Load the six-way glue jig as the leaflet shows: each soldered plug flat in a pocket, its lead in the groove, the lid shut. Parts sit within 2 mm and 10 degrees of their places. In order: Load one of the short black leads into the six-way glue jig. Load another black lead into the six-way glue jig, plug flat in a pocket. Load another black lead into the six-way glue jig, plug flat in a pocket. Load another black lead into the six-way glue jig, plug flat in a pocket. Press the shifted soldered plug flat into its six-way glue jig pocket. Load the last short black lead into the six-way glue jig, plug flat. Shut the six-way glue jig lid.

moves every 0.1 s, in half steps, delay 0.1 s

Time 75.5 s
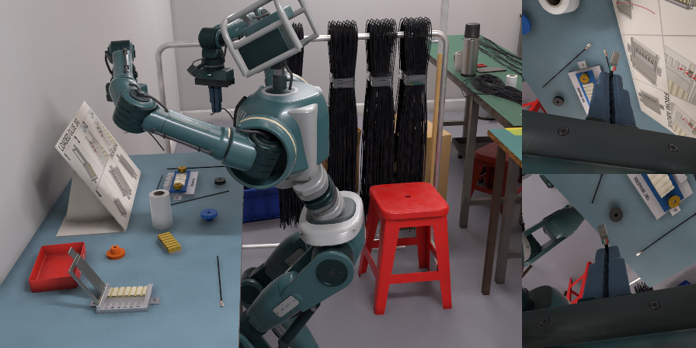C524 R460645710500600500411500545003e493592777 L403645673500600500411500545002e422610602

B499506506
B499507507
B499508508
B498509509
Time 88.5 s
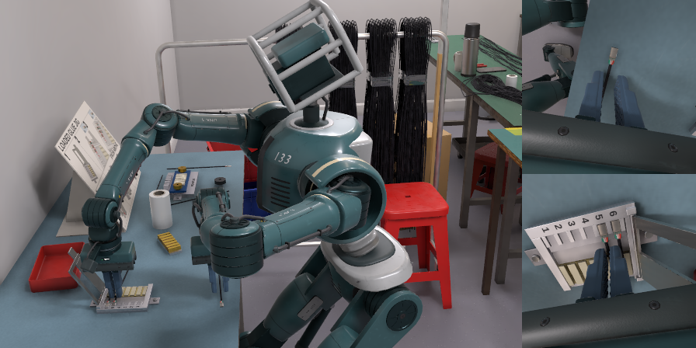C524 R409701555500600508400500499005e432621618 L469701554500600500401500489015e485633481

R498432515488500500500
R499436513490500499500
R501456509494500499500
R502480503497500499500
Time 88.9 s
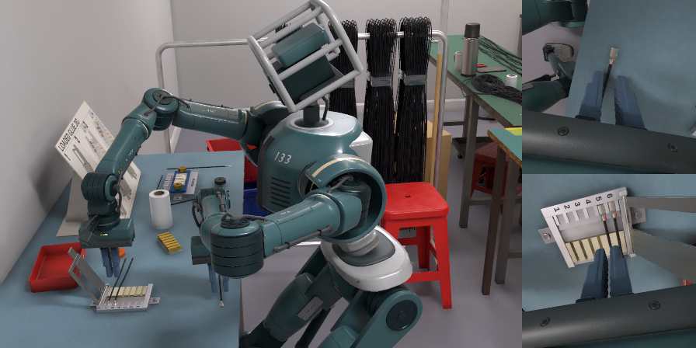C524 R408688557500600500400500499005e431614627 L469701554500600500401500489015e485633481

hold
hold
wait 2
L501516502
L500530504498502501500
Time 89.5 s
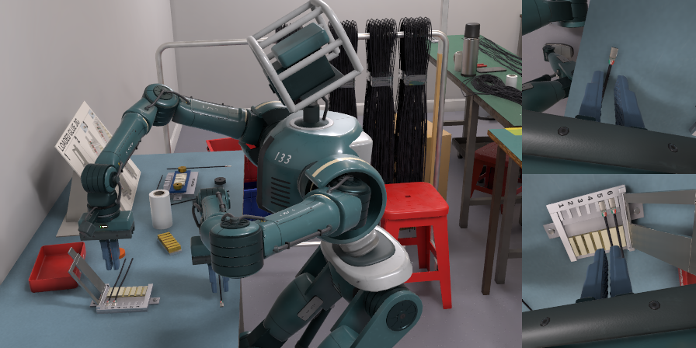C524 R409687558500600500400500499005e431614627 L469701554500600500401500489015e484634481

L499532503
L501522502
L500512500
L500506500
